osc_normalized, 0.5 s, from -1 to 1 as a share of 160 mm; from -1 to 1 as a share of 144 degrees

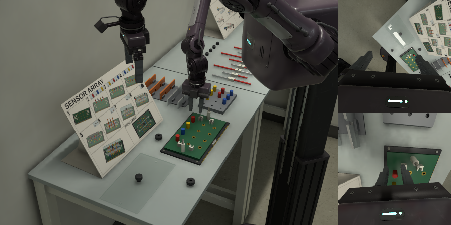R 182 -356 913, 0 0 -100, -81 59 0, 30. L 512 -12 1336, 0 0 -100, 0 -100 0, 110. Base. Camera 764 1111 1967, -25 -79 -56, -95 30 0

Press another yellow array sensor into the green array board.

[-0.440, -0.527, 0.037, 0.000, -0.002, 0.207, 0.45, -0.002, -0.001, 0.001, 0.000, 0.000, 0.000, -1.00, 0.000, 0.000, 0.000]
